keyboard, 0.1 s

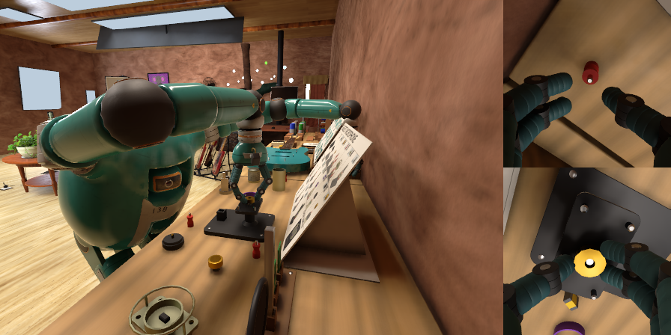R -5 238 601, 0 100 0, -97 0 -23, 20, tips 0 -19 145, 12 19 146, -12 18 146. L 364 260 883, 7 100 3, -92 7 -38, 24, tips 0 21 146, 12 -20 147, -12 -21 146. Base. Camera 328, 0 26 97, 100 1 0

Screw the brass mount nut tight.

R> x16 thumb 0 7 -3 index 0 -6 -2 middle 0 -6 -2
